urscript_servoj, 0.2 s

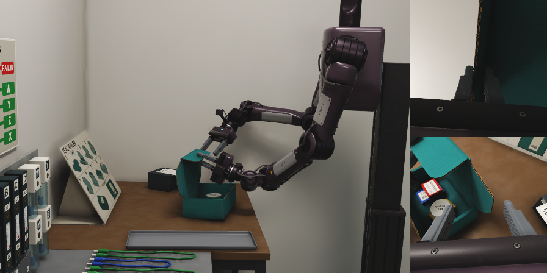R joints 11 22 5 84 -71 -22 18, 559 -186 197, 46 64 -62, 81 -59 -1, 70. L joints 12 -6 -53 47 63 34 -57, 564 4 208, 93 -7 35, 35 -3 -94, 15. Torso joints 939. Base. Camera 204 1823 589, 18 -97 -16, -98 -19 3
servoj([0.1958, 0.3854, 0.0847, 1.4706, -1.2450, -0.3907, 0.3172]) # right
rq_move(92) # right
servoj([0.2048, -0.1010, -0.9322, 0.8234, 1.1006, 0.5867, -0.9972]) # left
rq_move(221) # left
set_torso([0.939])
set_base([0.000, 0.000, 0.0000])

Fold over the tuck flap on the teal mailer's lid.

servoj([0.1971, 0.3856, 0.0845, 1.4681, -1.2450, -0.3902, 0.3162]) # right
servoj([0.2058, -0.1007, -0.9321, 0.8235, 1.1004, 0.5838, -0.9996]) # left
rq_move(222) # left
